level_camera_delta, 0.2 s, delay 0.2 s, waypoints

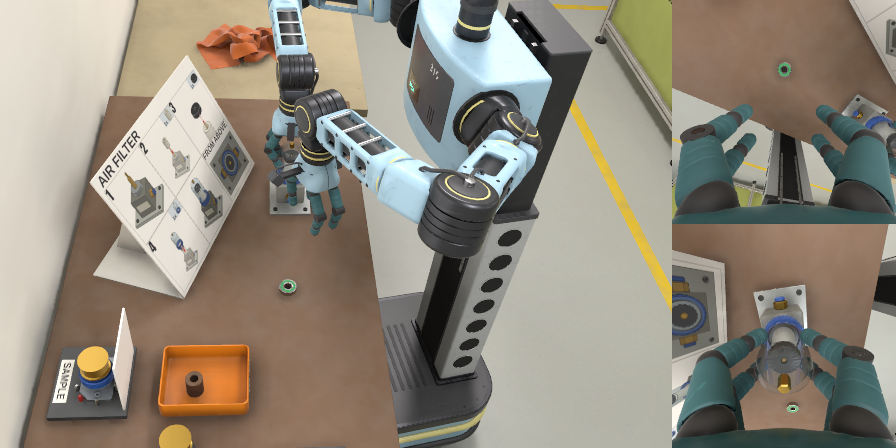R -14 995 1153, 0 100 0, 100 0 -6, 33, tips 19 -24 130, 19 25 130, -19 25 131, -19 -25 131. L 33 904 906, 0 100 0, -51 0 86, 65, tips 19 41 131, 19 -40 131, -19 -40 131, -19 40 131. Base. Camera 1109, 6 72 70, 100 -8 0

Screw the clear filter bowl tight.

R500500500500501500520t499490500i500511500m500511500r500489500 L500500501499500500501t500500500i500500500m500500500r500500500 B500500500
